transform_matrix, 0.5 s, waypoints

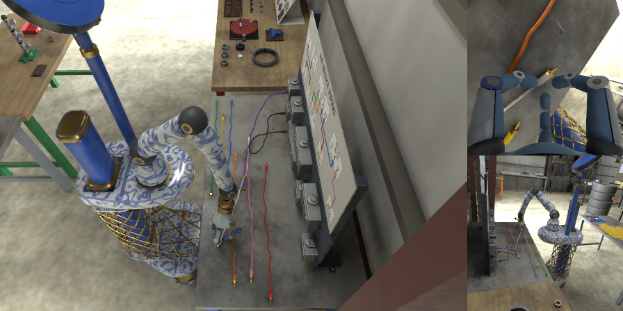R 365 -254 32, -16 -44 -88, -96 -15 24, 26, tips 0 -22 133, 18 10 132, -18 11 132. Base. Camera 475 -745 1305, -4 59 -81, 100 3 -3
matrix: 0.237 -0.959 -0.158 0.365 -0.885 -0.146 -0.443 -0.254 0.401 0.245 -0.883 0.032; gripper: 0.026; thumb: 0.000 -0.022 0.133; index: 0.018 0.010 0.132; middle: -0.018 0.011 0.132
base: 0.000 0.000 0.000

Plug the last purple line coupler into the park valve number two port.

matrix: 0.299 -0.948 -0.108 0.366 -0.894 -0.239 -0.380 -0.250 0.334 0.210 -0.919 0.038; thumb: 0.000 -0.021 0.133; index: 0.017 0.010 0.132
